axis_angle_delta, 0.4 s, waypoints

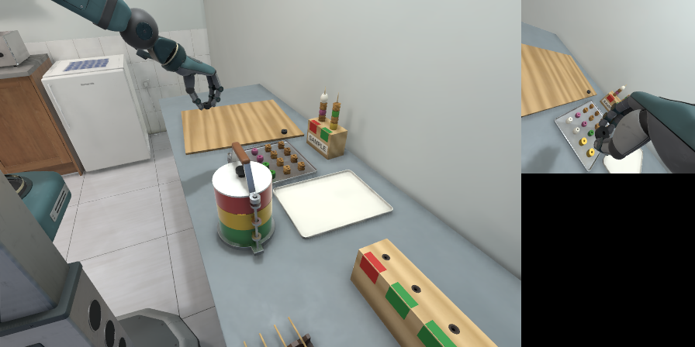R 239 -466 1110, 3 -10 -99, 33 -94 10, 18, tips 15 27 124, 24 61 125, 6 60 125. Base. Camera -493 -403 1382, 78 -22 -58, -29 -96 -2

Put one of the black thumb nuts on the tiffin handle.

position: 0.1 0.0 0.0; rotation: -0.41 -0.49 0.77 0.7; gripper: 0.3; thumb: 0.1 0.9 -0.2; index: -0.1 -0.6 -0.2; middle: 0.0 -0.3 -0.2
base: -8.7 0.0 -0.4
